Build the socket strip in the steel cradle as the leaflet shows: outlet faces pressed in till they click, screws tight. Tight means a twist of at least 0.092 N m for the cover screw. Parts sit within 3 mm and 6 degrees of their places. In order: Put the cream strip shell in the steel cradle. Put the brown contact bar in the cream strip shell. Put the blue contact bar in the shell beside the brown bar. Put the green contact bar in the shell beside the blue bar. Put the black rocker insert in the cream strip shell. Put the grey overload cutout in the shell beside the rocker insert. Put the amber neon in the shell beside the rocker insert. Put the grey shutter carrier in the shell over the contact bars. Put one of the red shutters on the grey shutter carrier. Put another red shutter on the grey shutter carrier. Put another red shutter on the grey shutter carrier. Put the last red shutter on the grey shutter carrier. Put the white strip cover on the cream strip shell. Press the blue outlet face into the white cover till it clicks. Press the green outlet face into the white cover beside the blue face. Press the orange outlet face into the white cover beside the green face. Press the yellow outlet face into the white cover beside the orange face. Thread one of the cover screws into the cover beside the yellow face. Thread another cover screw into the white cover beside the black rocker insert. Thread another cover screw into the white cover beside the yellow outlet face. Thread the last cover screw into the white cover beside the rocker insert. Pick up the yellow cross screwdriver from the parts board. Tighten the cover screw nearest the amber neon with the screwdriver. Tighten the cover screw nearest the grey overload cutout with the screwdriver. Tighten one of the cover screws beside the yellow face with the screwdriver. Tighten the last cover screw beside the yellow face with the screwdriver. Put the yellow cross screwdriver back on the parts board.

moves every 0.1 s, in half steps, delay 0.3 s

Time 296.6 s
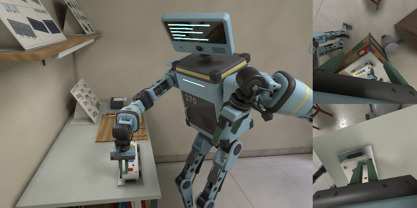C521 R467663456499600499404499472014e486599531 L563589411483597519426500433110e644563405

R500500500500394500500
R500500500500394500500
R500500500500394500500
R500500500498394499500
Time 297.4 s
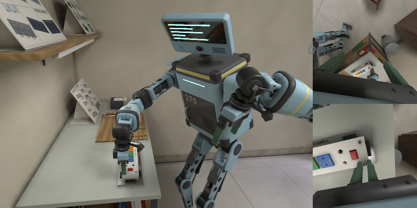C521 R467663456499600499533499406014e485596531 L563589411483597519426500433110e644563405

R500500500500486500500
R500500500500566500486
R500500500500602500500
R500500500500610500500
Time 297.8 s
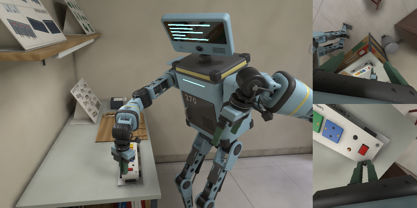C521 R467663456500600499575500434014e485595531 L563589411483597519426500433110e644563405

R500500500501610498500e506512499
R500500500501608498500
R500500500502608501500
R500500500502608501500
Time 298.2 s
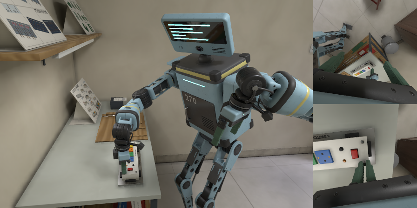C521 R467663456500600499504499400008e485597531 L563589411483597519426500433110e644563405

R500500500500610500500
R500500500500610500500
R500500500501608498500
R500500500501608498500
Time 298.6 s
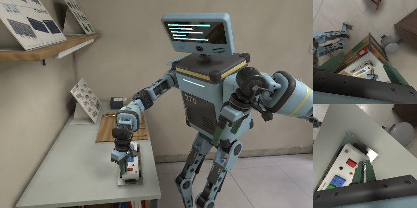C521 R467663456499600499429499430008e486598531 L563589411483597519426500433110e644563405

R500500500500608500500
R500500500502608501500
R499500502502610501500e508512499
R499500502500610500500
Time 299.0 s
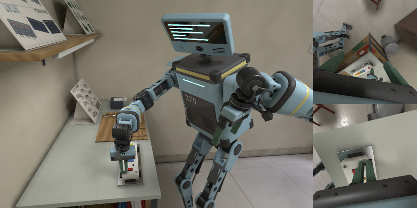C521 R467663456500600499400500505008e486600531 L563589411483597519426500433110e644563405

R499500502500608500500
R499500502500608500500
R499500502503610500500
R499500502503610500500
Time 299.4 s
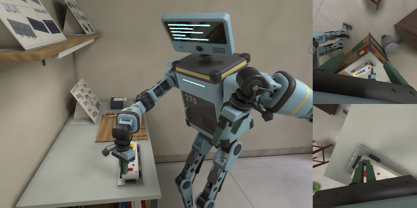C521 R467663456499600499437501578008e488602531 L563589411483597519426500433110e644563405

R499500502502608501500
R499500502500608500500
R499500502500608500500
R499500502503608500500
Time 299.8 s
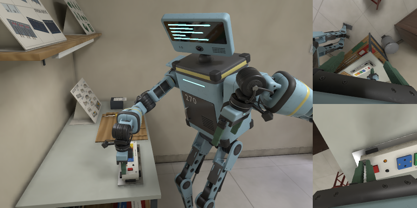C521 R467663456499600499516501599008e489603531 L563589411483597519426500433110e644563405

R499500502503610500500
R499500502502610501500e511514496
R499500502500608500500
R499500502500600500500
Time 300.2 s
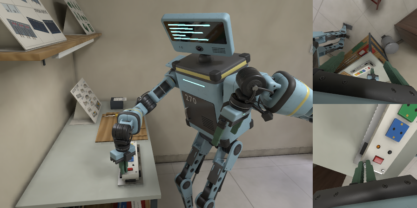C521 R467663456500600499584501555008e490604530 L563589411483597519426500433110e644563405

R499500502500562500500
R499500502500522500500
hold
hold
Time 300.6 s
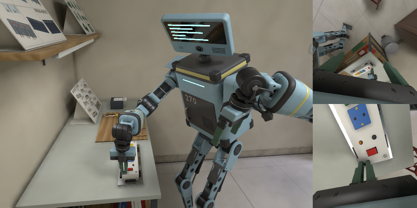C521 R467663456499600498599500490008e492607530 L563589411483597519426500433110e644563405

R499500502500456500510
R499500502500412500506
R500500500500396500500
R501500498500396500500
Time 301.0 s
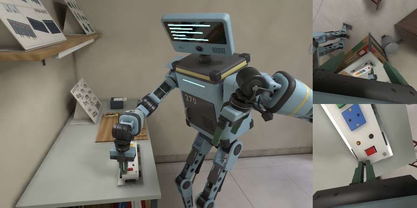C521 R467663456499600499600501501016e492607530 L563589411483597519426500433110e644563405

R501500498500396500500
R500500500500396500500
R498498499499398502500
R500500500497398500500
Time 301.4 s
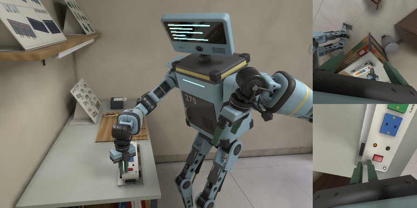C521 R467663456500600499569501572014e490604530 L563589411483597519426500433110e644563405

R500500500498398499500
R500500500500398500500
R501498498500396500500
R500500500500396500500
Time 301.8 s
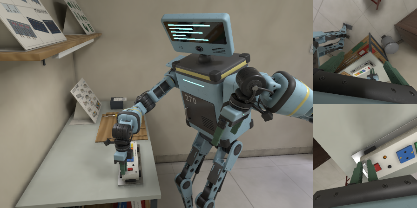C521 R467663456500600499498501600014e488603531 L563589411483597519426500433110e644563405

R500500500500398500500e500500500
R500500500498398499500
R501500498498398499500
R498498499499398502500
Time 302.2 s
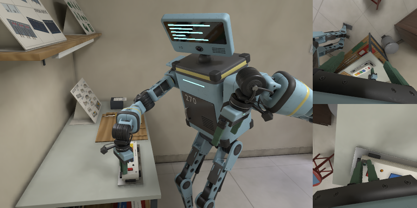C521 R467663456499600499427500569014e488601531 L563589411483597519426500433110e644563405

R500500500499396502500
R500500500500396500500
R500500500500398500500
R500500500498398499500
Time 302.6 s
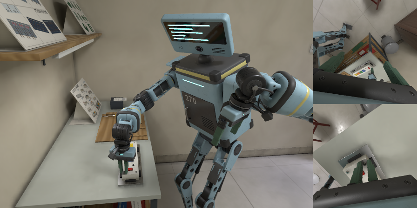C521 R467663456499600499400499497014e487600531 L563589411483597519426500433110e644563405

R500500500498398499500
R500500500500398500500
R500500500500398500500
R500500500500398500500
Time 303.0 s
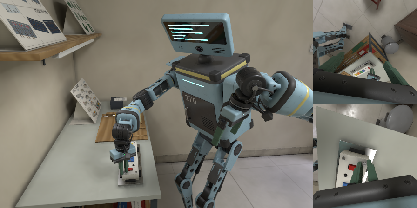C521 R467663456500600499432499427014e486598531 L563589411483597519426500433110e644563405

R500500500500396500500
R500500500500396500500
R500500500498398499500
R500500500498398499500
